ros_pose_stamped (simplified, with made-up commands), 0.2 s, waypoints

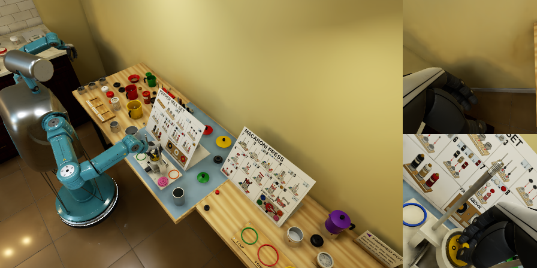R 400 -553 103, 0 0 -100, 100 -2 0, 5, tips 16 36 124, 24 56 126, 7 57 125. L 423 474 217, 0 0 -100, -71 -71 -1, 28, tips 15 -25 125, 24 -69 126, 6 -68 126. Base. Camera 48 -1340 1199, 44 50 -75, 75 -66 0
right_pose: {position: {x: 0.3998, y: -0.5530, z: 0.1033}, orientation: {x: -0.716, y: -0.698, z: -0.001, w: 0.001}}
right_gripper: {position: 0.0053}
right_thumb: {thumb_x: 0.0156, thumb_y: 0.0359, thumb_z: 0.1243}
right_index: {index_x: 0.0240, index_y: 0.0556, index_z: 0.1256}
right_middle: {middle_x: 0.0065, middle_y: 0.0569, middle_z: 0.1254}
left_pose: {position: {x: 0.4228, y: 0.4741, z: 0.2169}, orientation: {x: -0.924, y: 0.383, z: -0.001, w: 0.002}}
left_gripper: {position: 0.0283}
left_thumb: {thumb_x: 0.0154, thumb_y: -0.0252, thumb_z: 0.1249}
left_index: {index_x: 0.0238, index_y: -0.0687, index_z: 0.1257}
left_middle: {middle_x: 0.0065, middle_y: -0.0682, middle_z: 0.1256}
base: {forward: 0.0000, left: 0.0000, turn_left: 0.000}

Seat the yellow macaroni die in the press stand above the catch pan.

right_pose: {position: {x: 0.3997, y: -0.5529, z: 0.1016}, orientation: {x: -0.716, y: -0.699, z: 0.000, w: 0.001}}
right_thumb: {thumb_x: 0.0155, thumb_y: 0.0349, thumb_z: 0.1243}
right_index: {index_x: 0.0241, index_y: 0.0561, index_z: 0.1261}
left_pose: {position: {x: 0.4225, y: 0.4742, z: 0.2169}, orientation: {x: -0.924, y: 0.383, z: -0.001, w: 0.002}}
left_gripper: {position: 0.0285}
left_thumb: {thumb_x: 0.0156, thumb_y: -0.0258, thumb_z: 0.1249}
left_index: {index_x: 0.0238, index_y: -0.0686, index_z: 0.1257}
left_middle: {middle_x: 0.0065, middle_y: -0.0681, middle_z: 0.1256}
